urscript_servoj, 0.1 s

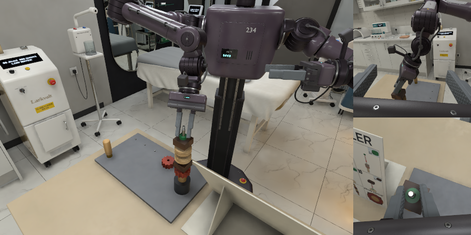R joints 115 40 -113 120 -67 -21 -14, 526 -131 1067, 57 1 -82, 2 -100 0, 24. L joints 43 62 -29 114 -43 47 -124, 449 84 1259, -4 -100 -7, -98 6 -21, 110. Torso joints 786. Base. Camera 1015 -24 1448, -81 -21 -54, -26 97 1
servoj([2.0055, 0.6963, -1.9761, 2.1000, -1.1624, -0.3716, -0.2392]) # right
rq_move(200) # right
servoj([0.7497, 1.0907, -0.4998, 1.9825, -0.7469, 0.8285, -2.1595]) # left
rq_move(0) # left
set_torso([0.786])
set_base([0.000, 0.000, 0.0000])

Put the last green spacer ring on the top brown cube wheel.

servoj([2.0053, 0.6959, -1.9760, 2.0991, -1.1619, -0.3714, -0.2400]) # right
rq_move(174) # right
set_base([0.000, 0.000, -0.0003])
